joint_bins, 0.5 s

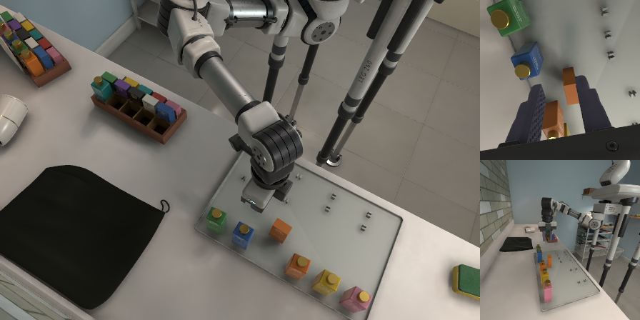R joints 29 108 -83 103 -70 92 -23, 671 209 181, -1 0 -100, -99 -17 1, 33. Torso joints 631. Base. Camera 940 339 901, -37 -28 -89, -67 74 5

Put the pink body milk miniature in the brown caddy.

58 129 112 77 124 130 146 76 128 128 128 128
